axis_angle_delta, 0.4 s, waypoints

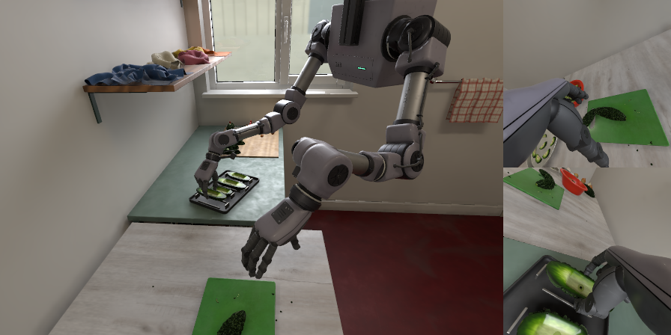R 610 -141 56, 0 0 -100, 80 60 -1, 26, tips 15 18 124, 23 74 125, 5 45 63, -12 43 55, -28 40 51. L 592 425 239, 0 0 -100, -100 0 0, 96, tips 15 12 123, 26 -105 124, 5 -106 125, -16 -106 122, -40 -102 103. Base. Camera 777 797 674, -32 -82 -47, -93 37 -3

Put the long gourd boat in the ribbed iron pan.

right position: -0.1 -0.1 -2.5; rotation: 0.00 0.02 -1.00 1.2; gripper: 1.1; thumb: 0.2 1.4 -0.2; index: -0.1 -1.5 -0.3; middle: 0.0 0.0 0.0; ring: 0.0 -0.1 0.1; little: 0.0 0.0 0.0
left position: 0.0 0.0 0.0
base: 0.0 0.0 0.0
